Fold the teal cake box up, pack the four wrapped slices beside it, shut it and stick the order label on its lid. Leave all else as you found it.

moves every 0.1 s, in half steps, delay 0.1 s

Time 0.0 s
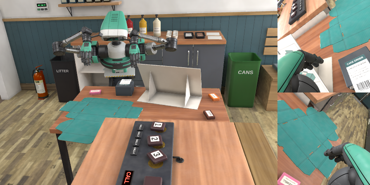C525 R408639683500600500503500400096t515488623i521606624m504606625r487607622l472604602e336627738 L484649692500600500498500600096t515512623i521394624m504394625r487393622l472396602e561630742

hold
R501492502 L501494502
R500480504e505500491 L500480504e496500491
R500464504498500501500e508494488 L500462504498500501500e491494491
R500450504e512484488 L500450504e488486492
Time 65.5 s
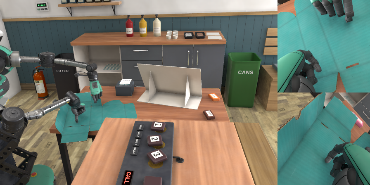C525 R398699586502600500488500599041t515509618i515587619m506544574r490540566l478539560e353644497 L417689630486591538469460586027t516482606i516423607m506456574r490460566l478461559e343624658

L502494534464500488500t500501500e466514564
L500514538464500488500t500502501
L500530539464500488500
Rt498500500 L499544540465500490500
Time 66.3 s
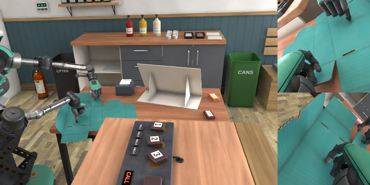C525 R398699586501600501488499599042t515508618i515586619m506544574r490540566l478539560e353644497 L416697641503599490465511593029t516483607i516423607m506456574r490460566l478461559e329636676

L516504449498502496500
L522490443506508495500
L526480460515518489500
Rt499501501 L529474471519522485500
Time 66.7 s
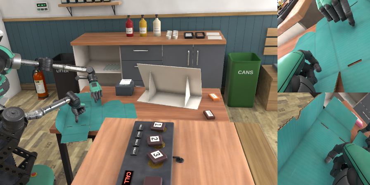C525 R398699586501600501488499599042t515508618i515586619m506544574r490540566l478539560e353644497 L419696632507599490470512595029t516483607i516423607m506456574r490460566l478461559e331638673

L527474477521524484500
L521480484517518488500e518474487
L515492493508508494500
hold
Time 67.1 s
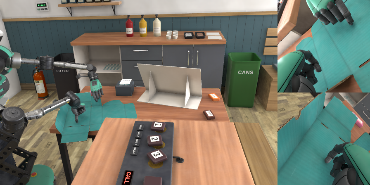C525 R398699586502600500488500599042t515508618i515586619m506544574r490540566l478539560e353644497 L424690628517599501485501599029t516484607i516423607m506456574r490460566l478461559e335633669

Rt498500500
Lt500500499
Lt500499499i501505500
hold
hold
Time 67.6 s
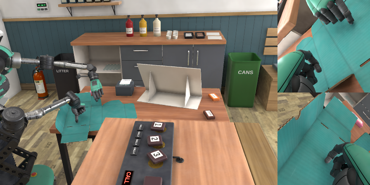C525 R398699586502600501488500599042t515508618i515586619m506544574r490540566l478539560e353644497 L424690628517599502485501599027t517483607i516425608m506456574r490460566l478461559e336632669

Ri501497501 Li500505500
Li500505500
Li500505500
Li501505500
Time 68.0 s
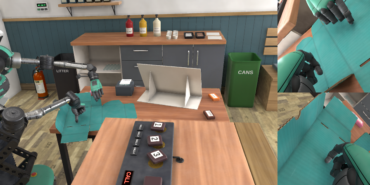C525 R398699586502600500488500599042t515508618i515586619m506544574r490540566l478539560e353644497 L424690628517599502485501599024t517483606i517431608m506456574r490460566l478461559e336632669

Li501505500
Li501505500
Li500505500
Li500505500
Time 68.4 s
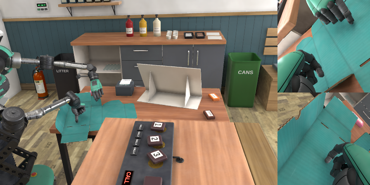C525 R398699586502600500488500599042t515508618i515586619m506544574r490540566l478539560e353644497 L424690628517599502485501599021t517483606i518437608m506456574r490460566l478461559e336632669

Li500505500
Li501505500
Li501505500
Li501505500
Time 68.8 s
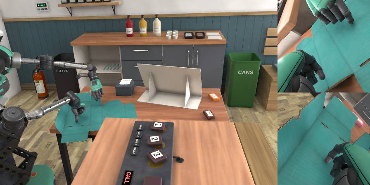C525 R398699586502600500488500599042t515508618i515586619m506544574r490540566l478539560e353644497 L424690628517599502485501599018t517483606i519442608m506456574r490460566l478461559e336632669

Li500505500
Ri500497502 Li500501500
Lt500494499i501503497m500500499r500500499l501500499
Lt500487497i502509493m500500497r500500497l501499498
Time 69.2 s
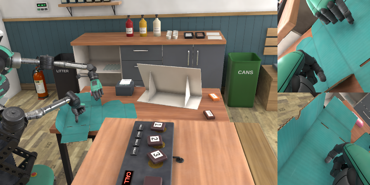C525 R398699586502600500488500599042t515508618i515586619m506544574r490540566l478539560e353644497 L424690628517599502485501599016t517483606i519446608m506456574r490460566l478461559e336632669

Ri501497502 Lt501481495i503515489l501500497
Lt501483495m500500497r500500497l501500497
Lt502485495i502513493m500500497r500500497l500500498
Lt503483493i503513493m500500497r500500497l500500498
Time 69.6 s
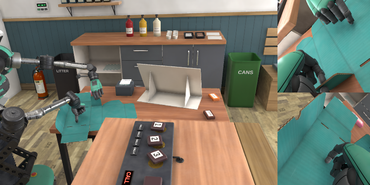C525 R398699586502600500488500599042t515508618i515586619m506544574r490540566l478539560e353644497 L424690628517599501485501599000t517469605i521454602m506456571r490460563l479461556e336632669

L504506500t502483492i503515492m500500497r500500497l500500498
Lt502484490i503516489m500500497r500500497l501499498
Li504516488m500500497l501499498
Rt499501501 Lm500500497r500499497l500499498
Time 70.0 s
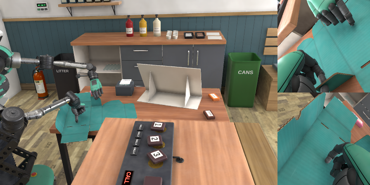C525 R398699586502600501488500599042t514508618i515586619m506544574r490540566l478539560e353644497 L424689628517598501485501599000t517467608i520453605m506456567r490460559l479460554e336632669

hold
Ri502497502 Lm500499498l500499498
L499508503503500497500
L486498502504500485500m500499498r499499499l500499499
Rt499500500 L472492497503498479500
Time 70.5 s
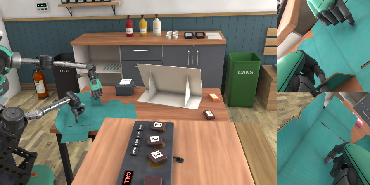C525 R398699586502600500488500599042t515509618i515587619m506544574r490540566l478539560e353644497 L423689628519598502486501599000t517467608i520453605m506455564r490459557l479459551e335632670

R497542493t498500500 L465490496503498477500
R497540493 L463494495503496477500t502485488i504517486r500498499
L462498493501494478500
L458504491500492480500
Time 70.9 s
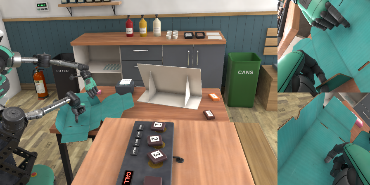C525 R398699586501600501488500599042t515508618i516586620m506544574r490540566l478539560e353644497 L418686627535593505484501599000t517467608i520453606m506455562r490458556l478458551e325632683

Ri500497501 L458508491499490483500
Rt498500501 L459514488495486489500
Rt498499501 L460520485491482495500i505518484
Ri499497501 L464526484488478499500
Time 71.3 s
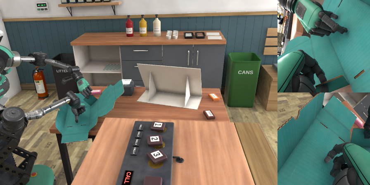C525 R398699586501600501488500599042t515508618i516587619m506544574r490540566l478539560e353644497 L410685625548588507477505597000t516466608i520453606m506455562r490457556l478458551e315632691

L468530484486474502500
L475534483484472503500i504517485
L480538481482470504500
L486534484486474504500e486526498
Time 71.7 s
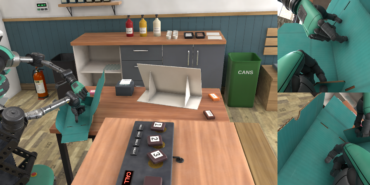C525 R398699586501600500488500599042t514508618i515586619m506544574r490540566l478539560e353644497 L403688622548587507460515591000t514466608i520453606m506455562r490457556l478458551e309635693

L497524493493486503500
hold
hold
Ri501497502 L503514501t506486489i504518484
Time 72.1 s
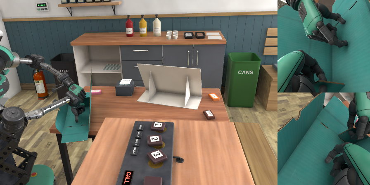C525 R398699586502600500488500599042t514508618i515586619m506544574r490540566l478539560e353644497 L401690619547588507450520585000t513466607i520453606m506455562r490457556l478458551e307638693

L503520501
L503526503
Rt499499500 L504532505
L505536506
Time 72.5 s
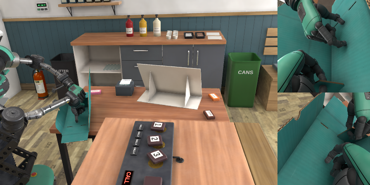C525 R398699586502600500488500599042t514508618i515586619m506544574r490540566l478539560e353644497 L400691619547588506451520585000t513466607i520453606m506455562r490457556l478458551e307638693

Ri501497501 L509538509t507487490
R503542492t500498501 L510536508t506486490i504517486
L511534510
Ri502497501
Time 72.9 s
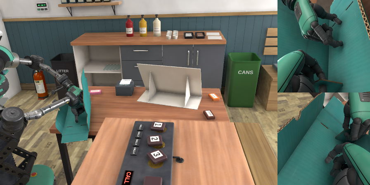C525 R397699586502600501488499599042t513508618i514587619m506544574r490540566l478539560e353645497 L399693619547588506451521584000t514466606i520452606m506455562r490457556l478458551e306639693

R503544492
Rt501498501
R509504500499500503500t501501498i501495497 L511534510
R505498497495500504500t501504493i500494493 L511538510
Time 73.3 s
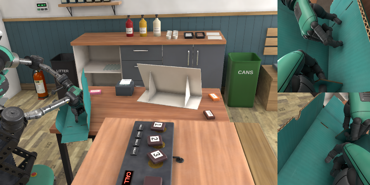C525 R398699586502600500488500599042t514509618i515587619m506544574r490540566l478539560e353644497 L399693619547588506451521584000t514466606i520452606m506454562r490457556l478458551e306639693

R504486494 L509540511
R497468479496504502500t501504493i500497493
R496452462498510501500t502504494i501497494
R493452437499516503500t501508499i501493498m500500499r500500499l501500499
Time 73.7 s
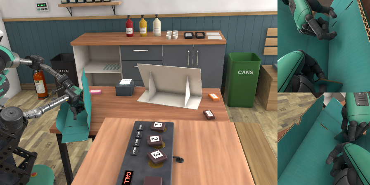C525 R397694582501600498490502600033t515513610i515579611m506544574r490540566l478539560e353643494 L400693619548588506451521584000t514465606i520451606m506454561r490457556l478458551e306639693

R491458414499522503500t500501499i500499498m501500500r500500499l501500500 L507542510
R489464404499526503500t500505498i500496498m500500499
R488464402499526503500t500498498i500502499m500500501r500500501e442458417
R484466404499528503500e435452420
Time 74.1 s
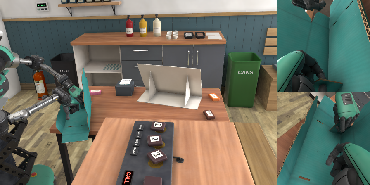C525 R394684564500600498507502600026t516518607i516575607m506544574r490540566l479539559e345637478 L400693619548588506451521584000t514465606i520451606m506454561r490457556l478458551e307639693

R478472409499530503500e428450425
R464486422499534503500t500499500 L505542511
R454496433499536503500
R449502437498538501500
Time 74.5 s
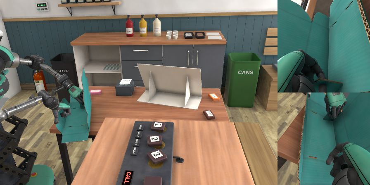C525 R387678545499600498531502595029t516516607i516577608m506544575r490540567l479539560e330626462 L400693619548588506451521585000t514465606i520451606m506454561r490457556l478458551e306639693

R446506441498538501500
R446506444498538501500
R449508446498536501500
R454520462500532500500
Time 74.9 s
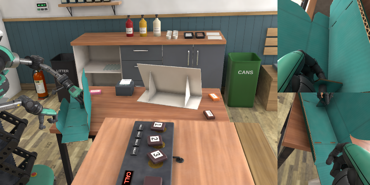C525 R374678531499600498556502583029t516516607i516577608m506544575r490540567l479539560e310612452 L400693619548588506451521585000t514465606i520451606m506454561r490457556l478458551e306639693

R458536480501526502500
R461562502499520503500
R464580523498518501500
R472574539498516501500
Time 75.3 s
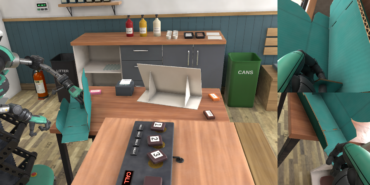C525 R364688528499600498570502571029t516516607i516577608m506544575r490540567l479539560e300604451 L400693619548588506451521585000t514465606i520451606m506454561r490457556l478458551e307639693

R483556545500514500500
R501536546500514500500
R517518543498514501500
R540508534498514501500
